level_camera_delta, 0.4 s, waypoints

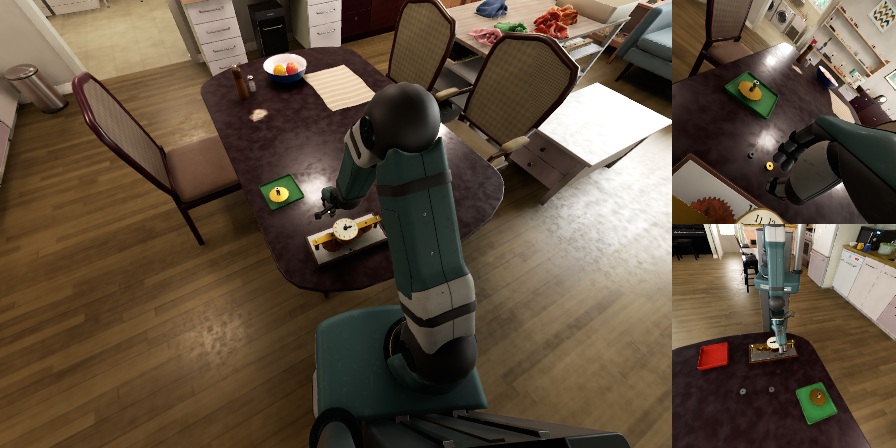R -21 743 534, 0 100 0, -34 0 94, 20, tips 15 30 125, 24 65 125, 7 65 126. Base. Camera 863, 0 84 54, 100 0 0

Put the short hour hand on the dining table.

R547467450499507499501t500499500i500499500m500500500 B500500500
